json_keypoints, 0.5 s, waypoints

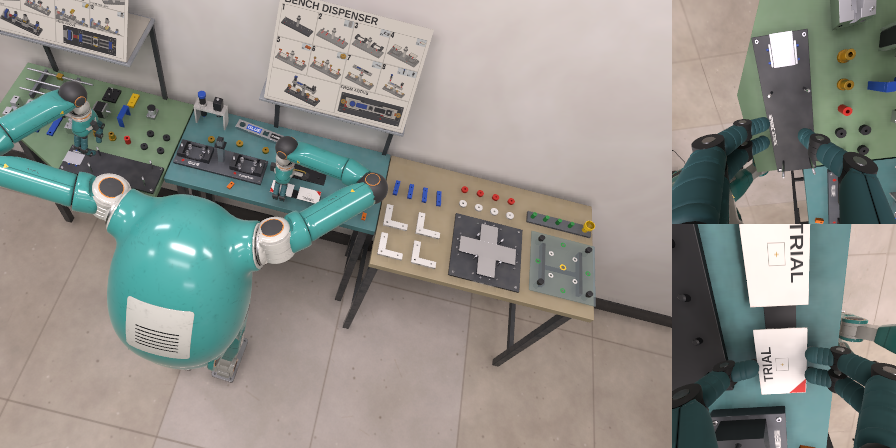R 410 -182 815, -2 1 -100, -100 -1 2, 44, tips 0 -33 130, 12 28 131, -12 28 131. L 314 406 948, 1 0 -100, 98 -18 1, 30, tips 0 24 146, 12 -23 146, -12 -23 146. Base. Camera -600 -367 2462, 49 -1 -87, 21 -97 13
{"right": {"points": [412.6, -183.1, 934.8, 442.2, -182.0, 814.2, 378.1, -182.7, 815.5], "thumb": [0.0, -33.1, 130.1], "index": [11.5, 28.1, 130.9], "middle": [-11.5, 28.0, 131.2]}, "left": {"points": [313.4, 406.4, 1068.2, 338.8, 401.7, 948.4, 289.4, 410.9, 948.1], "thumb": [0.0, 24.1, 145.8], "index": [11.5, -23.3, 146.5], "middle": [-11.5, -23.3, 146.5]}, "base": [0.0, 0.0, 0.000]}

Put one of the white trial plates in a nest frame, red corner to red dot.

{"right": {"points": [416.8, -169.4, 953.7, 437.9, -168.3, 833.3, 390.6, -169.2, 834.3], "thumb": [0.0, -29.4, 128.8], "index": [11.5, 26.7, 129.8], "middle": [-11.5, 24.8, 130.0]}, "left": {"points": [313.4, 406.2, 1068.3, 338.6, 401.5, 948.5, 289.6, 410.6, 948.2], "thumb": [0.0, 24.0, 145.8], "index": [11.5, -23.3, 146.0], "middle": [-11.5, -23.3, 146.0]}, "base": [0.0, 0.1, 0.000]}
